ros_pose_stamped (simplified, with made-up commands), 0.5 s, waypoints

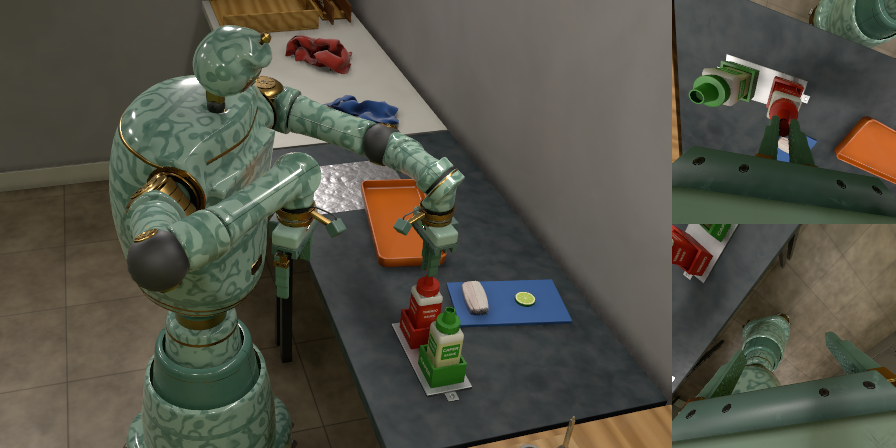R 333 -239 1126, 0 0 -100, 0 -100 0, 110. L 548 -23 1038, 1 0 -100, -62 78 -1, 14. Base. Camera 739 -1333 2053, -24 78 -57, 95 31 4
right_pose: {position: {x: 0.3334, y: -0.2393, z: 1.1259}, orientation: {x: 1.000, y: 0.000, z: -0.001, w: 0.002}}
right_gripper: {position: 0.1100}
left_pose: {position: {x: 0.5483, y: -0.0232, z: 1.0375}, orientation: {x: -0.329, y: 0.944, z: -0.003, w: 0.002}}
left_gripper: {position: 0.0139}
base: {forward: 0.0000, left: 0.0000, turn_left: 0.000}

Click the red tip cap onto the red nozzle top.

right_pose: {position: {x: 0.3338, y: -0.2392, z: 1.1259}, orientation: {x: 1.000, y: 0.001, z: -0.001, w: 0.002}}
left_pose: {position: {x: 0.5488, y: -0.0225, z: 1.0230}, orientation: {x: -0.330, y: 0.944, z: -0.002, w: 0.002}}
left_gripper: {position: 0.0004}
